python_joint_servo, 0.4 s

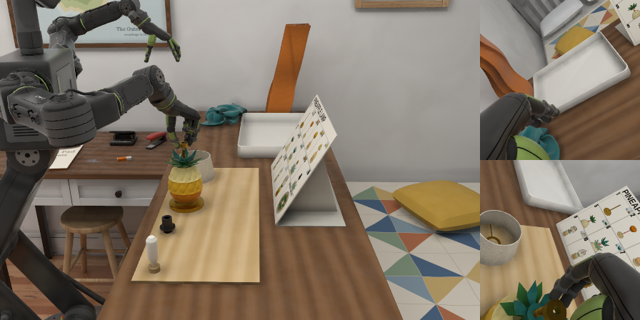R joints 93 59 -86 125 -103 60 -148, 428 -112 209, 0 1 -100, 77 63 1, 20, tips 15 29 124, 23 65 125, 7 65 125, -10 43 56, -22 42 51. L joints 44 110 -18 115 103 -73 18, 355 468 343, 0 0 -100, -100 0 0, 96, tips 15 12 123, 21 -106 124, 4 -106 125, -13 -107 122, -28 -104 102. Torso joints 464. Base. Camera 458 -1341 650, 10 92 -38, 99 -11 -1
right.servo_j([1.616, 1.031, -1.499, 2.187, -1.801, 1.049, -2.585])
right.gripper.move(0.020)
right.move_thumb(0.015, 0.029, 0.124)
right.move_index(0.023, 0.065, 0.125)
right.move_middle(0.007, 0.065, 0.125)
right.move_ring(-0.010, 0.043, 0.056)
right.move_little(-0.022, 0.042, 0.051)
left.servo_j([0.774, 1.925, -0.322, 2.010, 1.803, -1.267, 0.313])
left.gripper.move(0.096)
left.move_thumb(0.015, 0.012, 0.123)
left.move_index(0.021, -0.106, 0.124)
left.move_middle(0.004, -0.106, 0.125)
left.move_ring(-0.013, -0.107, 0.122)
left.move_little(-0.028, -0.104, 0.102)
torso.move(0.464)
base.move(0.000, 0.000, 0.000)

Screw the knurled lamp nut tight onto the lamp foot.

right.servo_j([1.585, 1.013, -1.513, 2.188, -1.854, 1.026, -2.553])
right.gripper.move(0.006)
right.move_thumb(0.016, 0.045, 0.120)
right.move_index(0.022, 0.056, 0.122)
right.move_middle(0.006, 0.057, 0.122)
right.move_ring(-0.011, 0.043, 0.056)
left.servo_j([0.774, 1.926, -0.321, 2.011, 1.804, -1.268, 0.314])
